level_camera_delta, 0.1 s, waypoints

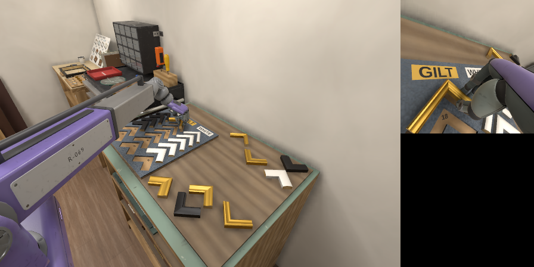R -92 533 879, 1 100 0, 100 -1 -2, 9, tips 16 35 124, 21 59 122, 3 57 124, -8 32 78, -19 33 70. Base. Camera 590, 0 57 82, 100 -1 0

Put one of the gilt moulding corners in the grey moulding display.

R501508499500495504491t500518493i499491497m501490496r500500500l500500500 B500499500
